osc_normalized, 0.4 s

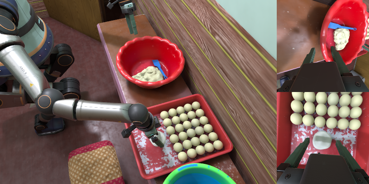R 496 -604 49, 35 -1 -94, -2 -100 0, 80. L 569 -65 147, 9 -52 -85, 14 -84 52, 46. Camera 321 -918 838, 18 56 -81, 95 -32 -1

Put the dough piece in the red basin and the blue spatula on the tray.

[0.010, 0.001, -0.161, 0.000, 0.000, 0.000, -1.00, 0.000, 0.000, 0.000, 0.000, 0.000, 0.000, -0.16]
